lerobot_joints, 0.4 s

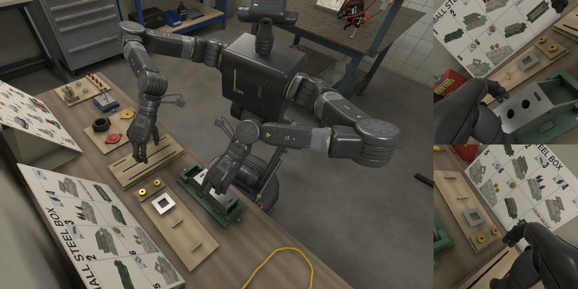R joints 118 41 -102 108 75 -64 57, 534 -113 966, 0 1 -100, 96 28 0, 67, tips 15 6 124, 24 88 125, 7 87 126, -10 40 66, -21 39 60. L joints 120 45 -109 121 66 -65 75, 489 132 926, 0 -1 -100, -99 15 0, 67, tips 15 -6 124, 24 -87 126, 6 -88 125, -10 -41 63, -22 -40 56. Torso joints 209. Base. Camera 837 361 1598, -55 -37 -75, -60 80 4
{"right_j1.pos": 117.6, "right_j2.pos": 41.2, "right_j3.pos": -101.6, "right_j4.pos": 108.0, "right_j5.pos": 75.1, "right_j6.pos": -63.9, "right_j7.pos": 56.9, "right_grip.pos": 70, "right_thumb_x.pos": 15.1, "right_thumb_y.pos": 5.8, "right_thumb_z.pos": 124.4, "right_index_x.pos": 23.7, "right_index_y.pos": 87.9, "right_index_z.pos": 125.5, "right_middle_x.pos": 6.6, "right_middle_y.pos": 87.3, "right_middle_z.pos": 125.6, "right_ring_x.pos": -9.8, "right_ring_y.pos": 40.3, "right_ring_z.pos": 65.9, "right_little_x.pos": -21.4, "right_little_y.pos": 38.8, "right_little_z.pos": 59.7, "left_j1.pos": 120.1, "left_j2.pos": 45.2, "left_j3.pos": -109.3, "left_j4.pos": 120.9, "left_j5.pos": 66.1, "left_j6.pos": -65.5, "left_j7.pos": 74.9, "left_grip.pos": 69, "left_thumb_x.pos": 14.7, "left_thumb_y.pos": -5.7, "left_thumb_z.pos": 124.5, "left_index_x.pos": 23.7, "left_index_y.pos": -87.1, "left_index_z.pos": 125.6, "left_middle_x.pos": 6.4, "left_middle_y.pos": -87.5, "left_middle_z.pos": 125.4, "left_ring_x.pos": -9.9, "left_ring_y.pos": -41.0, "left_ring_z.pos": 63.1, "left_little_x.pos": -21.9, "left_little_y.pos": -39.9, "left_little_z.pos": 56.4, "t1.pos": 209.2, "forward.pos": 0.0, "left.pos": 0.0, "turn_left.pos": 0.0}

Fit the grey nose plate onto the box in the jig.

{"right_j1.pos": 115.7, "right_j2.pos": 25.0, "right_j3.pos": -103.0, "right_j4.pos": 95.6, "right_j5.pos": 71.1, "right_j6.pos": -69.1, "right_j7.pos": 73.0, "right_grip.pos": 70, "right_thumb_x.pos": 15.0, "right_thumb_y.pos": 5.3, "right_thumb_z.pos": 124.4, "right_index_x.pos": 23.7, "right_index_y.pos": 88.1, "right_index_z.pos": 125.5, "right_middle_x.pos": 6.6, "right_middle_y.pos": 87.5, "right_middle_z.pos": 125.6, "right_ring_x.pos": -9.8, "right_ring_y.pos": 40.4, "right_ring_z.pos": 65.9, "right_little_x.pos": -21.2, "right_little_y.pos": 38.8, "right_little_z.pos": 59.7, "left_j1.pos": 122.5, "left_j2.pos": 47.7, "left_j3.pos": -108.2, "left_j4.pos": 120.2, "left_j5.pos": 70.2, "left_j6.pos": -66.1, "left_j7.pos": 70.4, "left_grip.pos": 69, "left_thumb_x.pos": 14.7, "left_thumb_y.pos": -6.5, "left_thumb_z.pos": 124.5, "left_index_x.pos": 23.6, "left_index_y.pos": -87.7, "left_index_z.pos": 125.6, "left_middle_x.pos": 6.4, "left_middle_y.pos": -87.8, "left_middle_z.pos": 125.5, "left_ring_x.pos": -9.8, "left_ring_y.pos": -40.1, "left_ring_z.pos": 65.2, "left_little_x.pos": -21.4, "left_little_y.pos": -39.6, "left_little_z.pos": 58.0, "t1.pos": 210.0, "forward.pos": 0.0, "left.pos": 0.0, "turn_left.pos": 0.0}
